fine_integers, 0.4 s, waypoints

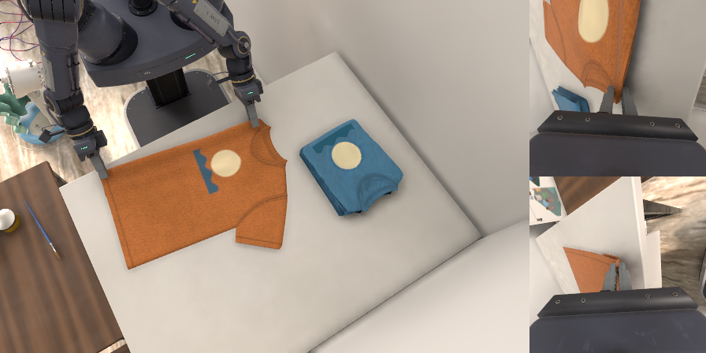R 413 -304 846, 61 -6 -79, -79 8 -61, 4. L 456 133 846, 61 -6 -79, -78 8 -62, 14. Base. Camera 972 -124 1880, -32 19 -93, 46 89 2
41291,-30427,84587,-17556,19417,-6633,409,45606,13297,84584,-17548,19382,-6643,1364,0,0,0

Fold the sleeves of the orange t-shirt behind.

41291,-30424,84641,-17541,19402,-6658,2209,45556,13298,84631,-17542,19372,-6664,2192,0,0,0
